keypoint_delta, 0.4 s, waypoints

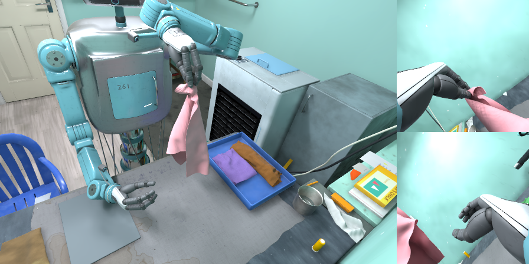R -93 596 426, 91 -34 23, 16 -21 -97, 30, tips 15 24 124, 21 70 125, 4 70 125. L 6 269 526, 35 88 -33, -51 47 72, 0, tips 15 -40 126, 22 -51 126, 4 -49 126. Base. Camera 814, 6 64 77, 100 -9 0

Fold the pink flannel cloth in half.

R535534533471424475473452465t500500500i500500500m500500500 L500500500t501482494i498512496m501506497
